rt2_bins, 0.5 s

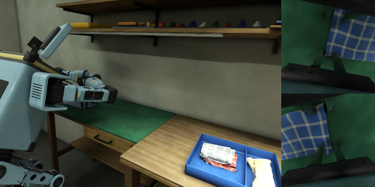R 468 -29 16, 3 5 -100, 0 -100 -5, 35. L 577 -35 17, -4 5 -100, 5 100 5, 32. Base. Camera -477 -1053 513, 84 47 -27, 50 -86 5

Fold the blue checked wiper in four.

0 128 128 123 128 128 128 175 128 129 122 128 128 128 181 128 128 128
